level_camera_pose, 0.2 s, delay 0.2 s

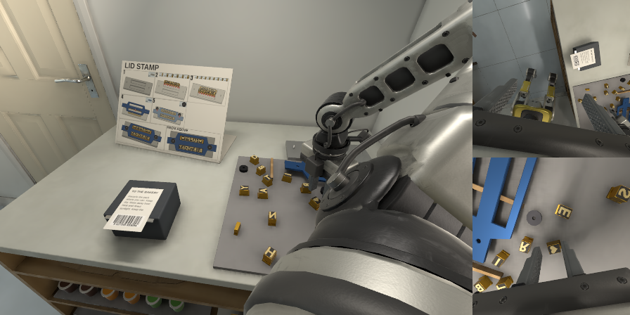R 203 362 371, 9 99 5, 45 1 -89, 33. L -271 2 156, 0 100 0, 58 0 82, 110. Base. Head -55 35. Camera 1278, 0 58 82, 100 0 0
R551591343509599505545501411033 L432501289500600500558500582110 B500500500 E500500

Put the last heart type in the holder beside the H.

R550591342509599505546500411033
